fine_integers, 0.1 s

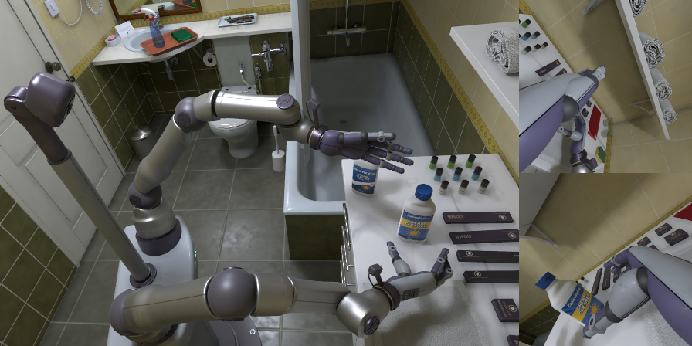R 760 -226 119, 46 86 -21, 88 -47 -1, 106, tips 16 -13 135, 28 115 137, 5 116 138, -18 116 134. L 659 -131 362, 10 -99 7, -95 -7 29, 33, tips 61 -115 82, 33 -158 106, 5 -170 111, -22 -161 106. Camera 382 -668 922, 3 72 -69, 98 -16 -13
75952,-22612,11922,-17496,-10454,-14107,10560,1643,-1279,13546,2838,11471,13731,550,11571,13773,-1762,11586,13430,65853,-13132,36205,13298,-8901,10923,3328,6081,-11452,8159,3343,-15827,10557,550,-17033,11077,-2228,-16066,10601

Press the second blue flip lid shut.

done
